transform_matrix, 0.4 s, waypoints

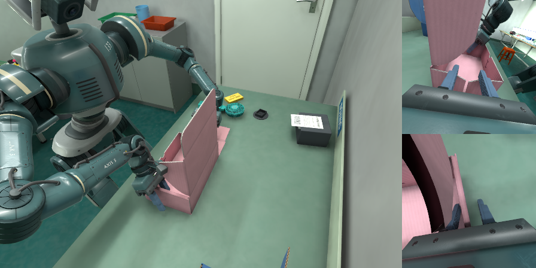R 390 -156 40, 44 -12 -89, 5 -99 16, 40. L 379 113 87, 4 -98 -19, -100 -4 -1, 47. Base. Camera 700 -461 676, -35 66 -66, 90 42 -6
right matrix: 0.897 0.050 0.439 0.390 0.115 -0.986 -0.123 -0.156 0.427 0.161 -0.890 0.040; gripper: 0.040
left matrix: -0.004 -0.999 0.044 0.379 -0.188 -0.043 -0.981 0.113 0.982 -0.013 -0.188 0.087; gripper: 0.047
base: 0.000 0.000 0.000

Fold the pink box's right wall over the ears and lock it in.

right matrix: 0.869 0.044 0.492 0.399 0.189 -0.950 -0.249 -0.157 0.457 0.309 -0.834 0.041
left matrix: 0.010 -0.999 0.041 0.378 -0.212 -0.042 -0.976 0.114 0.977 0.001 -0.212 0.078
